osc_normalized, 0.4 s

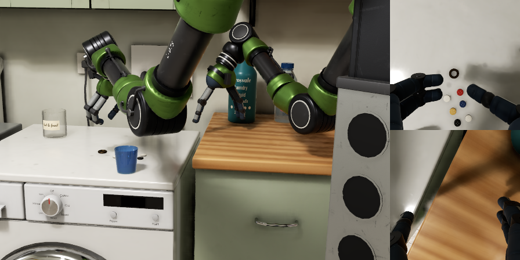R 602 -219 101, 6 -1 -100, -21 -98 0, 126, tips 0 -75 146, 12 74 147, -12 74 147. L 753 78 96, 34 7 -94, 28 -96 3, 32, tips 0 25 129, 12 -24 131, -12 -24 131. Camera -525 749 406, 77 -60 -23, -61 -79 1

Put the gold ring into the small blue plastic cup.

[0.000, 0.000, 0.000, 0.000, 0.000, 0.000, -1.00, 0.000, 0.000, 0.000, 0.000, 0.000, 0.000, 0.000, 0.000, 0.000, 0.056, 0.019, -0.222, -0.098, 0.310, 0.188, 0.48, 0.000, 0.000, 0.000, 0.000, 0.000, 0.000, 0.000, 0.000, 0.000]
